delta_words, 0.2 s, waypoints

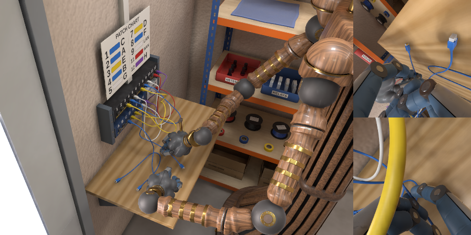R -2 1191 1109, -60 71 37, 64 70 -32, 0, tips 0 21 146, 10 0 179, 0 -24 104, -10 0 178. L 28 1156 904, 26 52 81, -16 86 -49, 0, tips 0 -33 116, 20 0 179, 0 8 148, -20 0 179. Base. Camera 1254, 3 66 75, 100 -5 0

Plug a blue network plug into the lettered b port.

R right 10 up 12 near 6 tipaway 0t500504494i497500499m500499507r502500499 Lt500499503i500500500m500509491r500500500 B500500500
